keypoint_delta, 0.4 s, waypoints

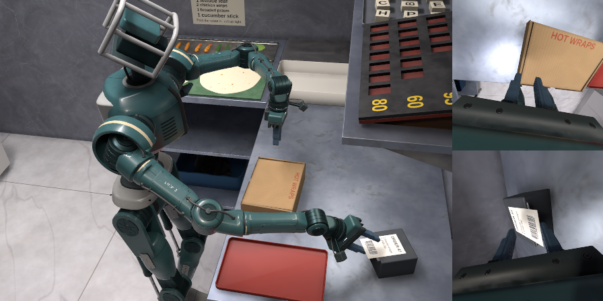R 348 1151 967, 79 61 10, -60 80 -8, 47. L 112 1075 1395, -5 99 -13, -29 -14 -95, 25. Base. Camera 2128, -4 62 78, 100 6 0

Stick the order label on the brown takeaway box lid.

R502499500471537497528462504 L500500499501500501500500501 B500500500
